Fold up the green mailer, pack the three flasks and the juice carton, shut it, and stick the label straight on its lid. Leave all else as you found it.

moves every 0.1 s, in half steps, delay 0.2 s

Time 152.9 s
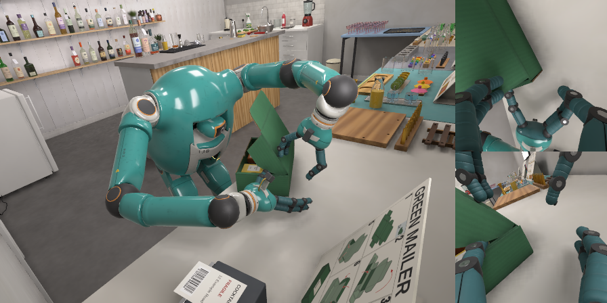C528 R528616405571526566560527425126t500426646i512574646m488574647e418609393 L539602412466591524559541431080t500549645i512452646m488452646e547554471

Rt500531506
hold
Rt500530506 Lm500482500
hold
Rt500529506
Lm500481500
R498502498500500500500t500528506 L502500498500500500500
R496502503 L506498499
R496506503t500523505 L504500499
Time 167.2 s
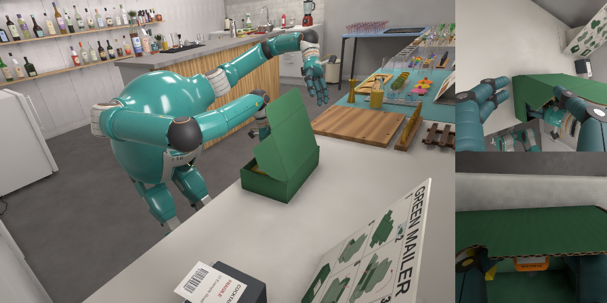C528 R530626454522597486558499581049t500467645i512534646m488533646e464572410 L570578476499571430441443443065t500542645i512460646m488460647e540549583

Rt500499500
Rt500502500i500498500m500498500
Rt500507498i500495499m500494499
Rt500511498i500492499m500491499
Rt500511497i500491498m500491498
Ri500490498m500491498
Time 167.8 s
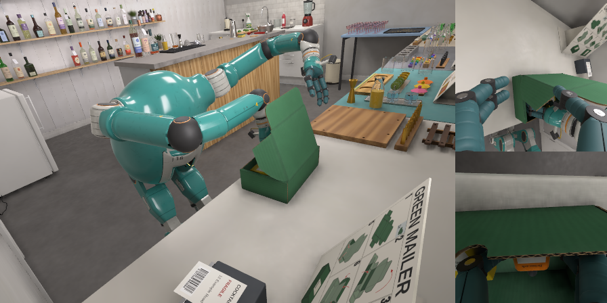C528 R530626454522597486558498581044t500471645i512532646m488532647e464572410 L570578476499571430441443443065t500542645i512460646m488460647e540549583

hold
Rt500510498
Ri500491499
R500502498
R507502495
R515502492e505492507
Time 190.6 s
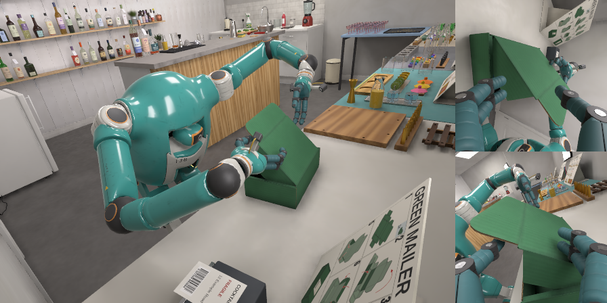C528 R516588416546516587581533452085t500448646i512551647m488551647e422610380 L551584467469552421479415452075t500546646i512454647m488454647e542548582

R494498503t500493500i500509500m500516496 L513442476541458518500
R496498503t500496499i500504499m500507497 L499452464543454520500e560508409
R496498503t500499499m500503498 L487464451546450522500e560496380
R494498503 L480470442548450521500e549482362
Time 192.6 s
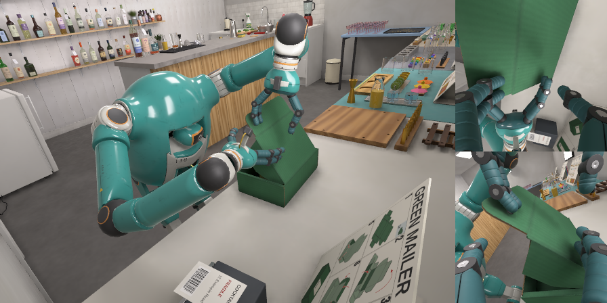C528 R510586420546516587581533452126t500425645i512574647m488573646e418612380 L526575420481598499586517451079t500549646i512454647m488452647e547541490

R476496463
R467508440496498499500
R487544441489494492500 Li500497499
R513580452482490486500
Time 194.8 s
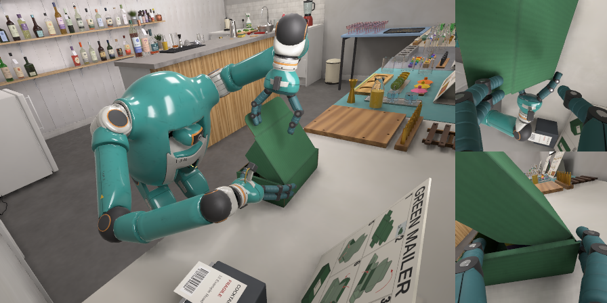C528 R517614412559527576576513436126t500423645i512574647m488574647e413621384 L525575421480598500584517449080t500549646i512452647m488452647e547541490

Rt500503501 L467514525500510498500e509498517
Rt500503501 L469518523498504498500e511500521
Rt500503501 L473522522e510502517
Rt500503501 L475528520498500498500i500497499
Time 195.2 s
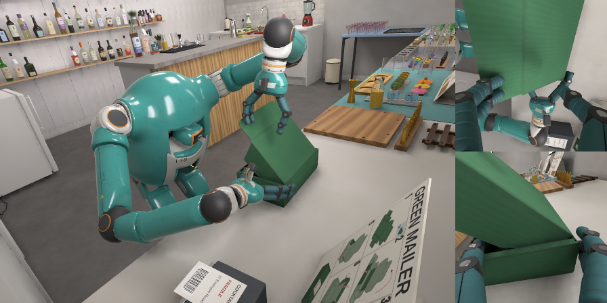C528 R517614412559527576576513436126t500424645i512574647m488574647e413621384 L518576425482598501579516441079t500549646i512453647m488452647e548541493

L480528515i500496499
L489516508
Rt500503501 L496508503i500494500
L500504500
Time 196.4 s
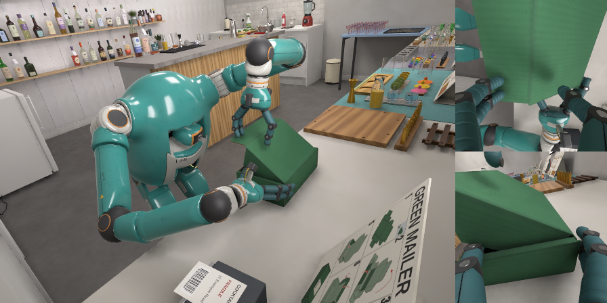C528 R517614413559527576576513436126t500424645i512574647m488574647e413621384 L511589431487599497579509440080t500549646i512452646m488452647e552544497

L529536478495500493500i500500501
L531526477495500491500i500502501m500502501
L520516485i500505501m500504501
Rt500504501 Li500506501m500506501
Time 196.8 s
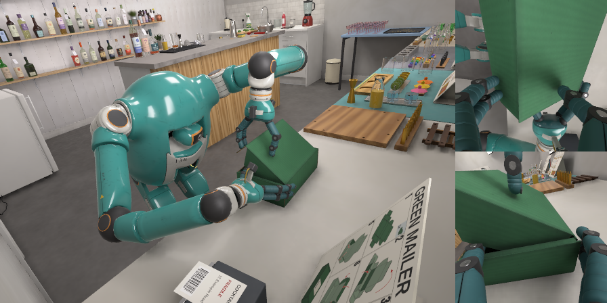C528 R517614413559527576576513437126t500425646i512574647m488574647e413621384 L515597428490599494580504440085t500549646i512445646m488449646e553548497

Li500507501m500507501
Rt500503501 Li500508500m500507501
Li500508500m500507501
Rt500502501 Li500508500m500507501
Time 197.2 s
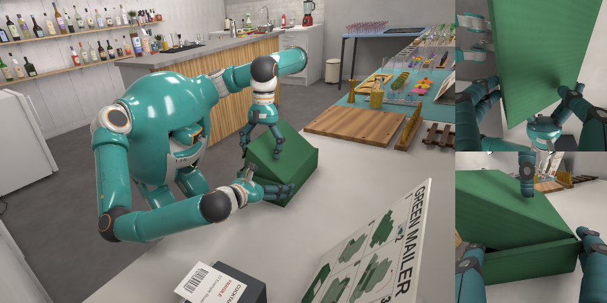C528 R517614413559527576576513437126t500426646i512574647m488574647e413621384 L517598427492599493580502440083t500549646i512447647m488449647e553549497

Rt500502501 Li500507500m500507500
Li500507500
Rt500502501
hold
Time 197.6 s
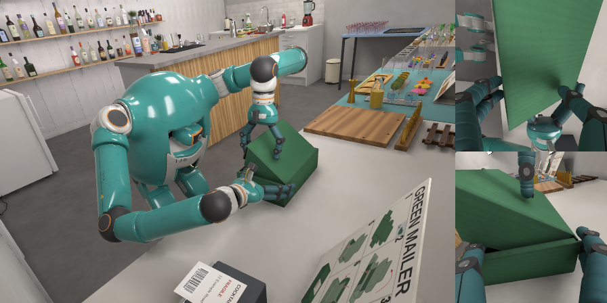C528 R517614413559527576576513437126t500426646i512574647m488574647e413621384 L516598427492599493580502440080t500549646i512451647m488452647e553549497

Rt500501501 Lm500504500
R502504500 L507502495498498498500i500505500m500503500
R502500500 L509504495495498495500
R500496498498494498500 L509508495493498493500
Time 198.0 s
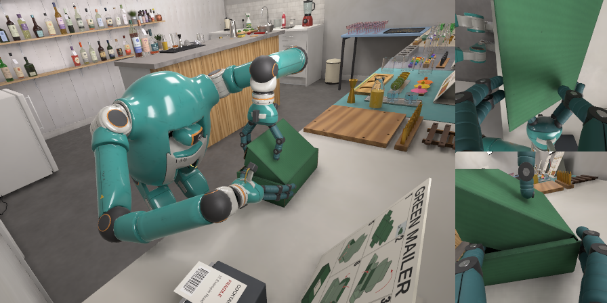C528 R517614413559527576576513437126t500425646i512574647m488574647e413621384 L516598427493599493580502440079t500549646i512452647m488453647e553549497

R495496493498482498500 L507516495493500491500m500502500
R492498489500470498500t500501500 L504524499492500489500i500504500
R490500487500466498500t500500499 L498528502492500489500
R490500487498470498500m500498501 L495530505i500503500m500501500
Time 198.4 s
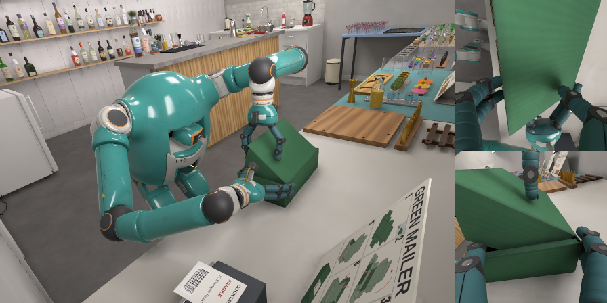C528 R517613412554527580580512441126t500426647i512574647m488575646e416619384 L517600426497599489580496440079t500549646i512453646m488454646e554549498

R493502491498482498500t500498499 L491528507505498507500
Rm500497501 L489524510512498514500
Rm500496501 L495518505m500501500
Rt500499500 Lt500496500
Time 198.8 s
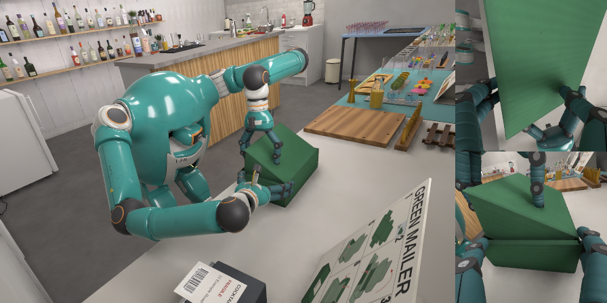C528 R514613410538527589590511458126t500426646i512574646m488576646e424614383 L516605427499599487580493440081t500551645i512453646m488453646e554550498

Rm500496501 Li500504501
Rm500496502 Lt500495501m500501501
Rm500496502 L500508500505500503500t500501501i500496501m500494501
Rm500495502 L496508503507500507500t500503501i500495500m500493500
L495508505510500513500t500503501i500494500
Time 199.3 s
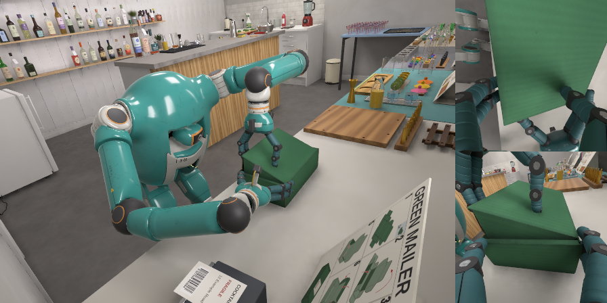C528 R514613410537527589590511459126t500425646i512574646m488575646e424614383 L515606428496599489580497440083t500552645i512452647m488452647e555551498

L495508505512498514500t500502501
Rm500495502 L495510505515498518500t500501501
L498516502517500522500i500499499
L502518500515500520500t500498500
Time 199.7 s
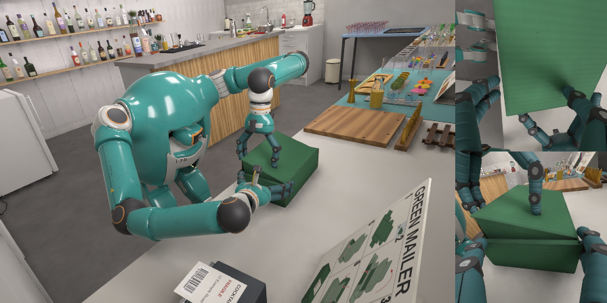C528 R514613410537527589590511459126t500425646i512574646m488575646e424614383 L513606429490599494581504441093t500556646i512446647m488445647e555553497

L502512500510500513500
R501498496 L500502502
R504492485 L498490502t500497500
R503480475 L500468500t500496500
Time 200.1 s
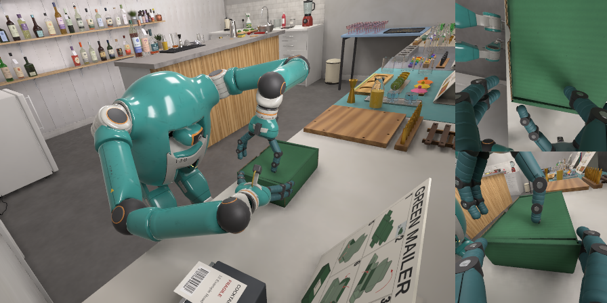C528 R514613410537527589590511458126t500425646i512574646m488573647e424614383 L513608429479598502579519442096t500558645i512445646m488445647e555556496

R494460471m500501500 L500440498t500499500e492466501
R485446468m500503499 L500438500
R479440469m500503499 L500464500
R482450474
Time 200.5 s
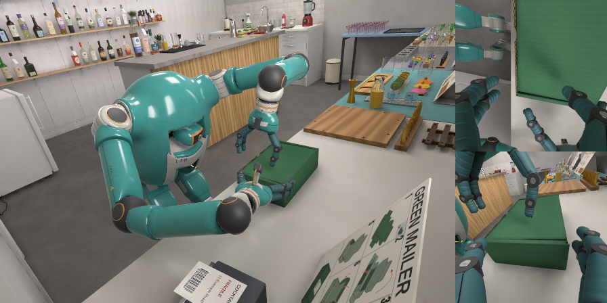C528 R514608405537527589590511459126t500425646i512574646m488571648e426611382 L513601430478597503579520442093t500555645i512445646m488445647e554552496

R492474487
hold
R500500500
hold
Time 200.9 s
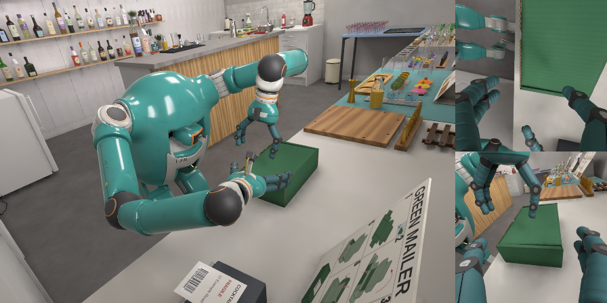C528 R511598400537527589590511459126t500425646i512574646m488573647e425606379 L513596430477597504579520442094t500556645i512445646m488445647e553550496

R499500492491500493500t500507500i500493501m500494500 L510500501498508498500t500494500i500508500m500507500
R495498477470496476500t500512500i500487501m500489500 L535496505495526497500t500488500i500513500m500512500
R491494463452492462500t500511500i500488500m500489500 L556494508493542495500i500513500m500512500
R490494457443490458500t500509499i500490499m500490499e481468481 L562494509491548493500t500493500i500513500m500512500
R488498457442486460500t500507499i500490499m500490499e477468481 L562494509491548493500t500496500i500512500m500512500
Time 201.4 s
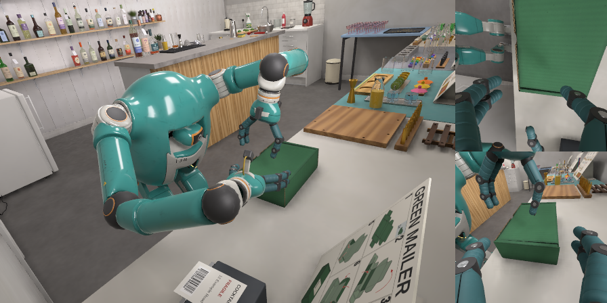C528 R510598397539533586591499459118t500432646i512567647m488567647e424604378 L516596430479598504574519435082t500550646i512452646m488451647e554550496

R486500458442484464500t500506500i500489500m500490500 L562494509493550493500t500496500i500512500m500512500
R486500458441482466500t500506500i500488500m500489500 L562496509493550493500t500494500i500512500m500512500
R488502457441480466500t500507500i500488500m500488500 L562496509493548493500t500489500i500512500m500512500
R488502457441478468500t500508500i500488500m500489500 L562494509495548493500t500488500i500512500m500512500
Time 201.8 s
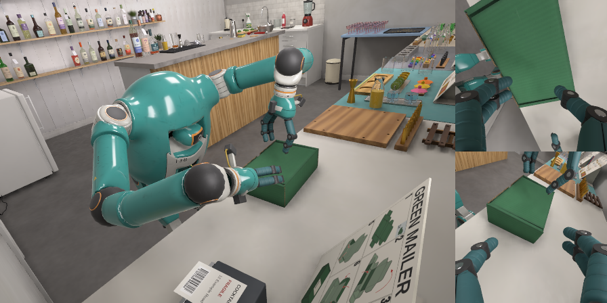C528 R508598388545554571587457478094t500442645i512553647m488554647e420598374 L530594432485599505545511411060t500543646i512466646m488465647e556552500

R488500455439478470500t500508500i500488500m500488500 L562494509497550492500t500488500i500505500m500505500
R489498455439476472500t500508500i500495500m500490500 L560494510497550492500t500488500i500505500m500505500e502488516
R489498455440474476500t500509500i500495500m500495500 L560494510497550492500t500497500i500501500m500502500e500478516
R490496457438474479500t500509500i500496500m500496500 L562492509499550492500t500494498i500508498m500508498e500484514
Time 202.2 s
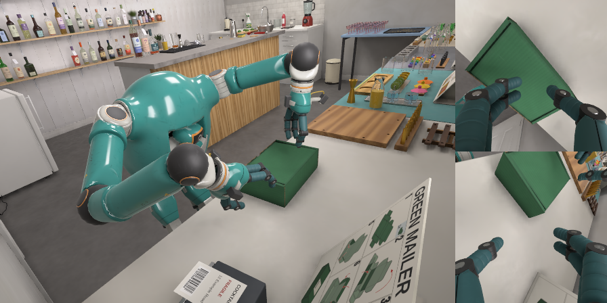C528 R505598376552572546572434523069t500452646i512537647m488539647e413593372 L546593435493600505505506400032t500528646i512479646m488478647e557552504

R490498457437472481500t500510500 L562494509499550492500t500495500i500501500m500503500
R488500459437470487500t500504499i500495499m500494499 L562496509499550492500t500492498i500504499m500504499
R486500462438470491500t500501500i500499500m500499500 L562496509501550494500t500500501i500498501m500499501
R488500469447474494500t500504500i500497500m500497500 L552494509501542494500t500498500i500501500m500502500
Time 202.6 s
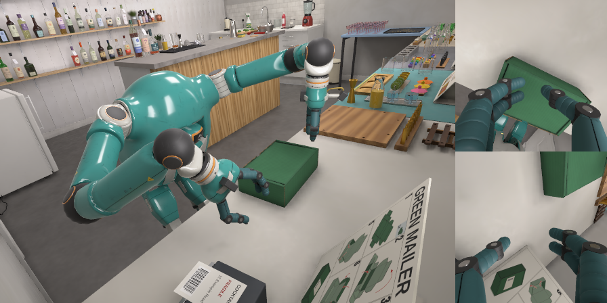C528 R503598367556579524555443561055t500461646i512534647m488534647e409591370 L558592437499600505472505404021t500522645i512484646m488483646e557550506

R494502485471486496500t500503500i500501500m500502500 L527498504499522496500t500493498i500506498m500506498
L506500501500506498500t500499500i500499500m500499500
R500500500500500500500 Lt500502501i500497501
hold
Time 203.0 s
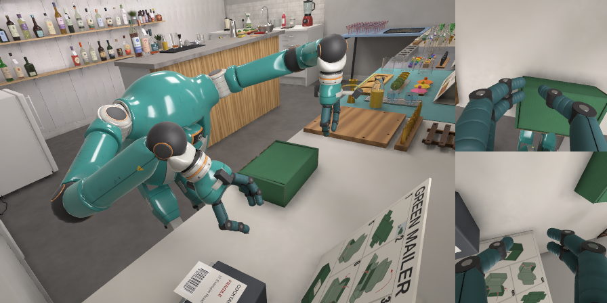C528 R501598360558581504539468586049t500466645i512532646m488532647e404589370 L569591439504600505446507416012t500516644i512486645m488486645e558550508

hold
hold
B494503498
B482509493
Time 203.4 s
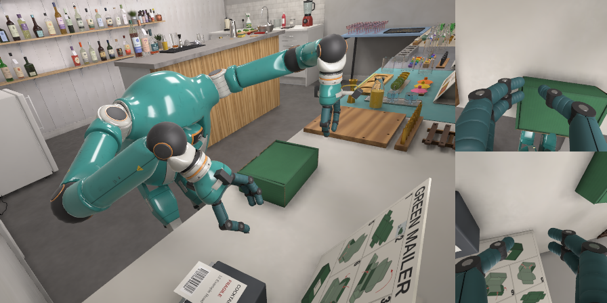C528 R501598360558581504539468586050t500466645i512533646m488533646e404589370 L568591439505600505446507416019t500519645i512482646m488483646e558550508

B468517488
B458522485
L499496506 B454525484
B456524484
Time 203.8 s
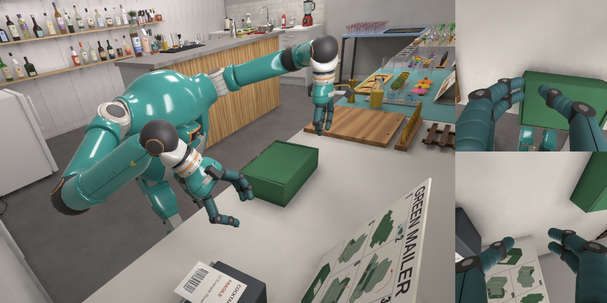C528 R492598371558581502542467585050t500466645i512533646m488533646e395589384 L562591448505600505444507418019t500519645i512482646m488483646e554550516

B463520486
B474514490
B488506495
hold
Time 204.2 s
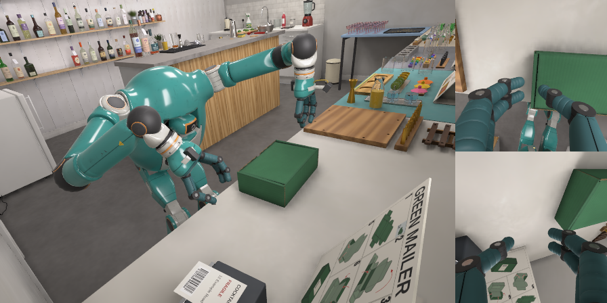C528 R481598388559581499545468583050t500466645i512533646m488533646e385589403 L554591461505600505440507420019t500519645i512482646m488483646e549550529

hold
hold
hold
hold
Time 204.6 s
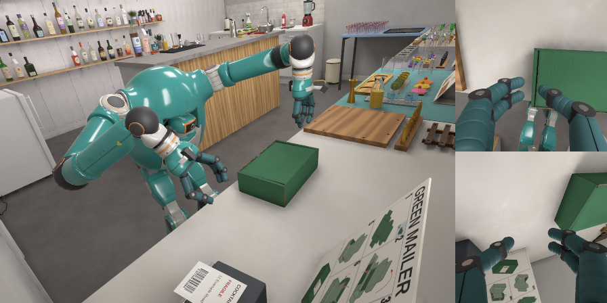C528 R481599387558581500546467583050t500466645i512533646m488533646e385589404 L554591460505600505440507420019t500519645i512482646m488483646e549550529

hold
hold
hold
R490500487474486500500
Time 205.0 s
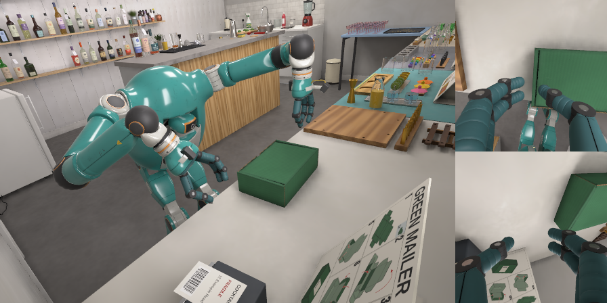C528 R481598387558581500546467583050t500466645i512533646m488533646e385589404 L554591460505600505440507420019t500519645i512482646m488483646e549550529

R480502471448472501500
R472504462438468503500
R472506458438466505500
R472506458438466507500
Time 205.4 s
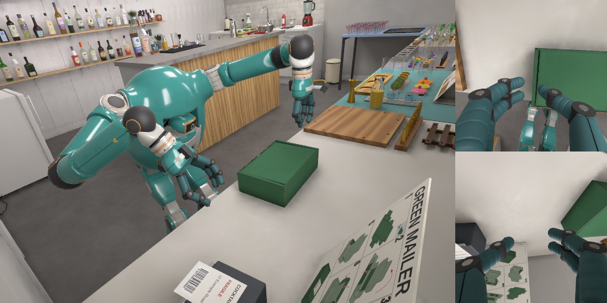C528 R477598381559579484531496595050t500466645i512533646m488533646e378588404 L554591460505600505440507420019t500519645i512482646m488483646e549550529

R470506458438466507500
R467504456440466507500
R467502454440466507500
R466502448438464507500
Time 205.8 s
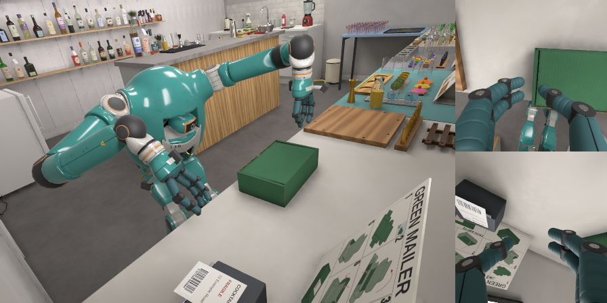C528 R471599371562570464505542591050t500466645i512533646m488533646e366587406 L554591460505600505440507420019t500519645i512482646m488483646e549550529

R465502442438464507500
R465500436440466507500
R464498432440468507500
R465498424438466507500
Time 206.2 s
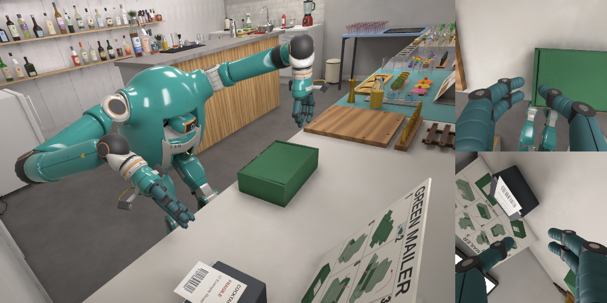C528 R463599358570553453481578560050t500466645i512533646m488533646e353585410 L554591460505600505440507420019t500519645i512482646m488483646e549550529

R469500424442468506500
R481500450464482503500e490484503
R493498483486496500500
hold
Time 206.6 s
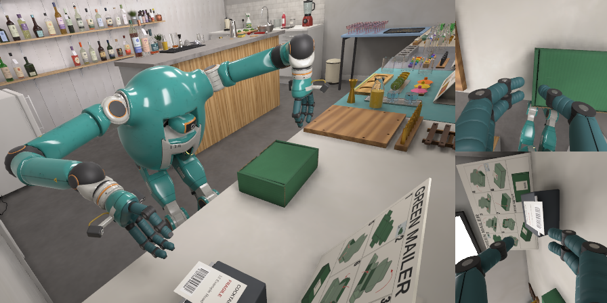C528 R457599344578538451469593521050t500466645i512533646m488533646e348581412 L554591460505600505440507420019t500519645i512482646m488483646e549550529

R500500502500500500500
hold
hold
R511530492497500492500t500504500i500496500m500496500
R522556485492500485500t500505500i500495500m500495500e518544495
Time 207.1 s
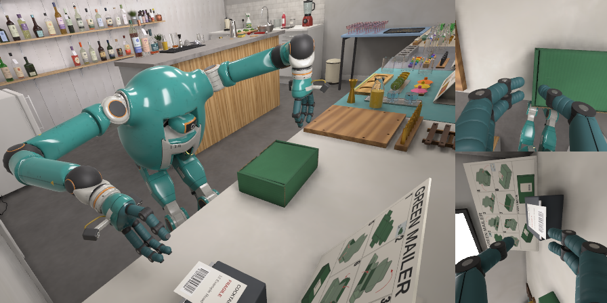C528 R457598344579537450469593520050t500466645i512533646m488533646e348581412 L554591460505600505440507420019t500519645i512482646m488483646e549550529

R527564480490500485500e525546494
R529550480490500487500t500505500i500495500m500495500e531544493
R530536482494500489500t500505500i500495500m500495500e531534493
R530518482497500492500t500505500m500495500e531518491
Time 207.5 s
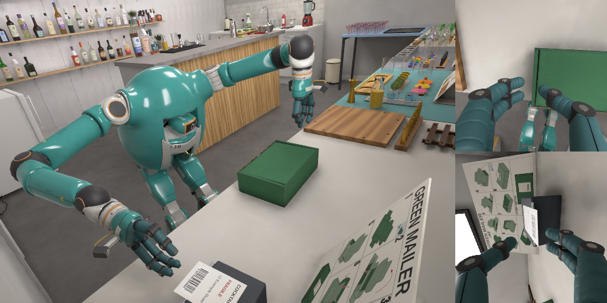C528 R461607340581528448477596515042t500470645i512529646m488529646e351588411 L554591460505600505440507420019t500519645i512482646m488483646e549550529

R530508482497500496500t500505500i500496500m500495500e533506489
R528504484498500498500t500505500i500496500m500495500e531502490
R517502490t500504500i500496500m500495500e519500493
Rt500504500i500496500m500495500e504500499
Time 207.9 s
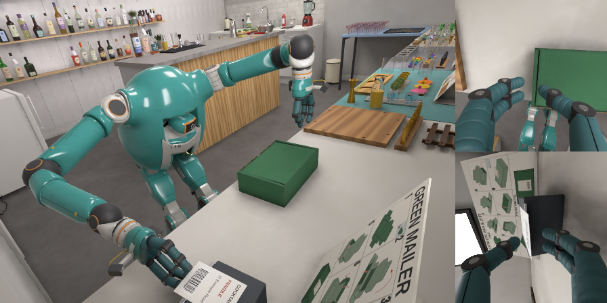C528 R468612336583521448483598512031t500476645i512524646m488524646e358592409 L554591460505600505440507420019t500519645i512482646m488483646e549550529

Rt500504500i500496500m500495500
Rt500504500i500496500m500495500
Rt500504500i500496500m500495500
Rt500504500i500496500m500495500
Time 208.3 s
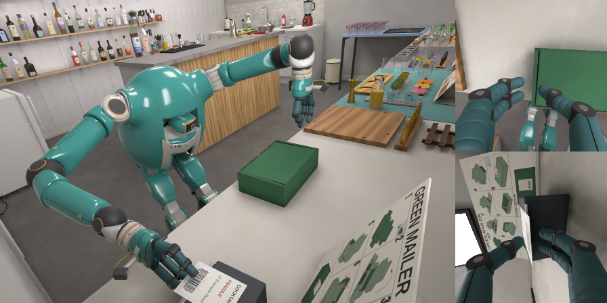C528 R470613335583520448483598511020t500481645i512519646m488518646e361592408 L554591460505600505440507420019t500519645i512482646m488483646e549550529

Rt500504500i500496500m500495500
Rt500504500i500496500m500495500
Rt500504500i500496500m500495500
Rt500504500i500496500m500495500
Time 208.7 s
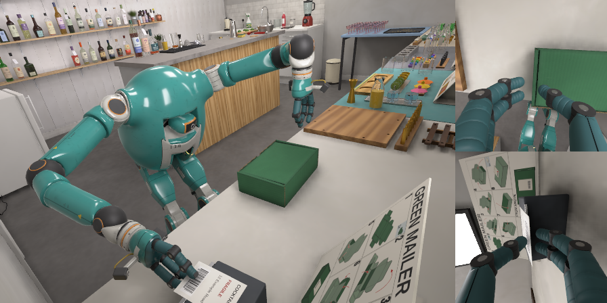C528 R470613335583520448483598511010t500486645i512515646m488512647e361592408 L554591460505600505440507420019t500519645i512482646m488483646e549550529

Rt500499500i500495500m500495500
Rt500499500i500495500m500496500
Ri500495500
Rt500501500i500500499
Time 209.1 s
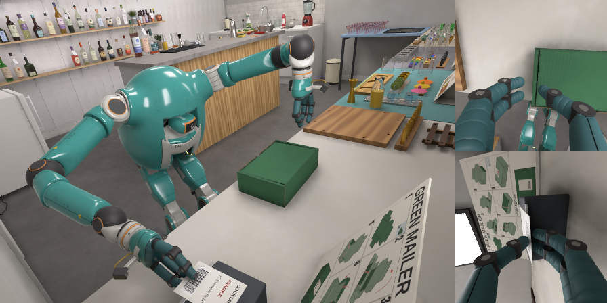C528 R470613335583520448483598511002t500489646i512510646m488507647e361592408 L554591460505600505440507420019t500519645i512482646m488483646e549550529

Rt500505498i500498499m500497498
R500498500t500509496i500496498m500494497
R500490500t500511495i500494497m500493496
R498478500e497482496
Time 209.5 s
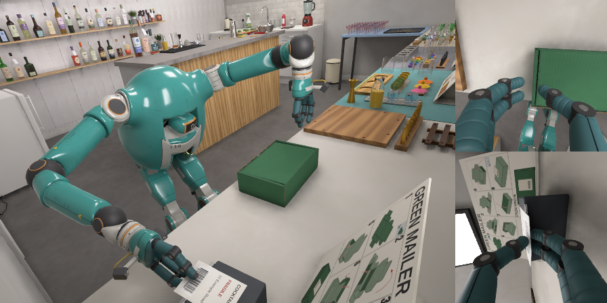C528 R470613335583520448483598511000t500489645i512506646m488504646e361592408 L554591460505600505440507420019t500519645i512482646m488483646e549550529

R494458503m500492496e488464498
R489438506e482454499
R487426508i500495498m500493497e478446501
R489430508e484446500
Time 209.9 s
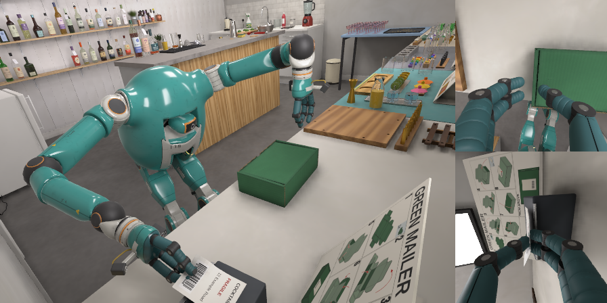C528 R469608335583520447483598511000t500491644i512505645m488503646e360588408 L554591460505600505440507420019t500519645i512482646m488483646e549550529

R495458505e490466501
R498488502e496486501
Re500498500
hold
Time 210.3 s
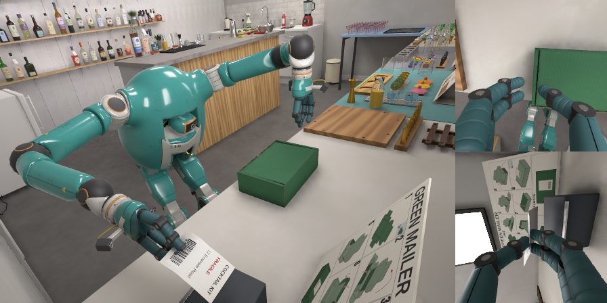C528 R467594337583520447483598511000t500491644i512505645m488503646e356578408 L554591460505600505440507420019t500519645i512482646m488483646e549550529

hold
R500502500
hold
R514488524502500502500
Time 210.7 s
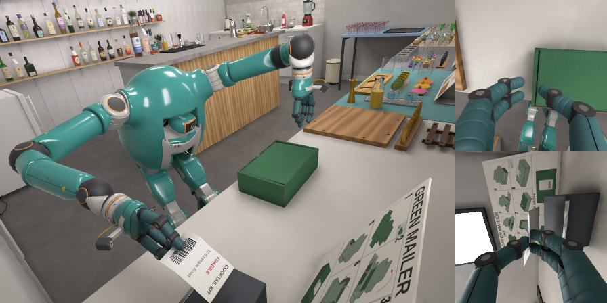C528 R467594337583520448483598511000t500491644i512505645m488503646e356578408 L554591460505600505440507420019t500519645i512482646m488483646e549550529

R540472567509500509500
R557462599514498512500
R560460611514498512500
R560468611514500512500
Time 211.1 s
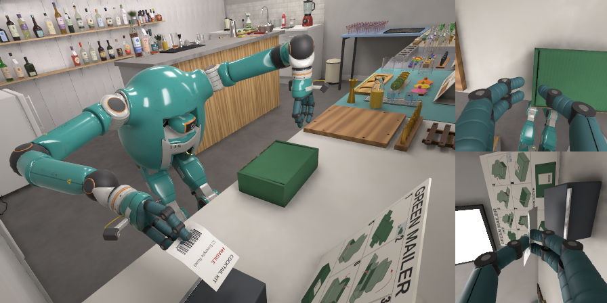C528 R471592343582525448480597515000t500491644i512505645m488503646e357579408 L554591460505600505440507420019t500519645i512482646m488483646e549550529

R560476611512502510500
R561480613507502509500
R561484613503502508500
R561488613
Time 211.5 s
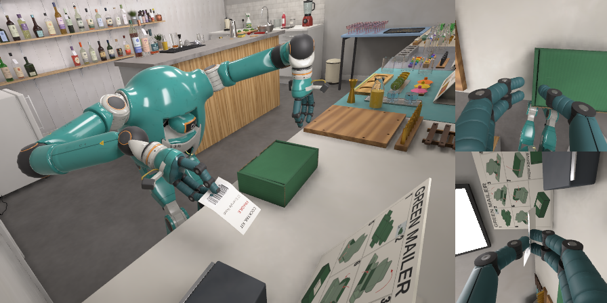C528 R484585368579537452472593524000t500491644i512505645m488503646e365579405 L554591460505600505440507420019t500519645i512482646m488483646e549550529

R559490615500502502500
R559492615498504500500
R561494614496504499500
R561502614496504499500
